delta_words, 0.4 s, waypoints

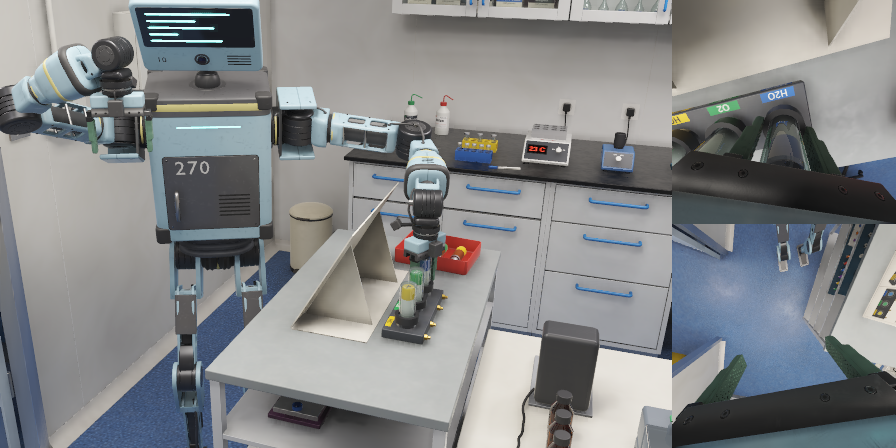R -481 409 1535, 0 100 0, 99 0 15, 110. L 235 771 1616, 0 100 0, 72 0 69, 55. Base. Camera 840, 1 36 93, 100 -1 0

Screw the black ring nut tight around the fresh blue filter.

R right 0 tipaway 0 L down 1 away 1 tipaway 0 open 11 B499500500
